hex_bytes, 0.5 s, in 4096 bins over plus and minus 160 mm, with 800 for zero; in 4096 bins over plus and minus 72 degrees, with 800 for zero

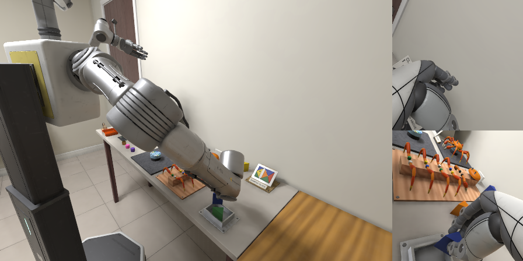R 96 493 610, -2 100 3, 3 -3 100, 10, tips 16 37 134, 26 63 136, 7 64 135, -11 46 60. L -323 -63 1222, 96 29 -3, 6 -31 -95, 104, tips 9 10 133, 25 -112 135, 6 -113 135, -11 -113 131. Base. Camera 570, 1 35 94, 100 -2 0

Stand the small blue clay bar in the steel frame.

80881A89D80B7F9839FFF80080080080080080080080280C800800800800800800800800800000800800800800800800800800800800800800800800800
